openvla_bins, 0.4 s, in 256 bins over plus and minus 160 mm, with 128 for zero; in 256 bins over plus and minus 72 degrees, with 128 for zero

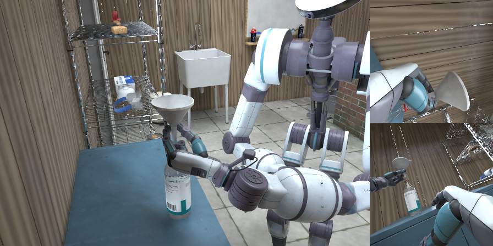R 169 249 1054, -67 55 -49, -71 -68 21, 102, tips 21 -3 153, 30 119 155, 6 119 154. L -28 19 841, -36 -71 61, 93 -21 31, 2, tips 22 -43 153, 24 -75 154, 9 -56 78. Camera 638, -4 -92 -39

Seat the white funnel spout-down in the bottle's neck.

128 128 128 128 128 128 219 128 128 128 128 128 128 128 128 128 128 141 135 129 128 127 1 128 128 128 128 128 128 128 128 128
